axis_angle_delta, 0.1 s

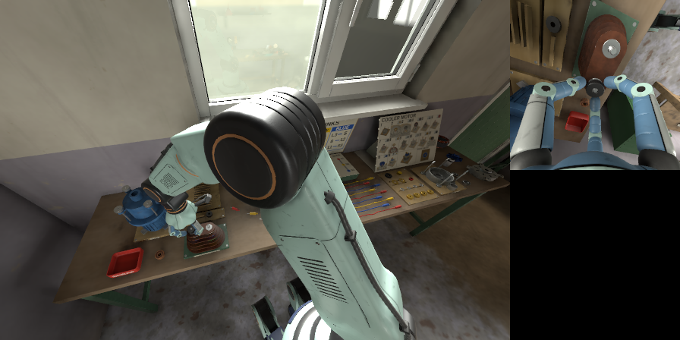R 397 262 847, 1 0 -100, -93 36 -1, 33, tips 0 -24 146, 21 12 147, -21 13 147. Base. Head -26 46. Camera 51 175 1428, 63 -30 -72, -44 -90 0

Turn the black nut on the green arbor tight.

position: 0.0 0.0 0.0; rotation: 0.00 -0.01 1.00 27.3; gripper: 2.4; thumb: 0.0 0.4 0.0; index: -0.5 -0.3 0.0; middle: 0.4 -0.3 0.0
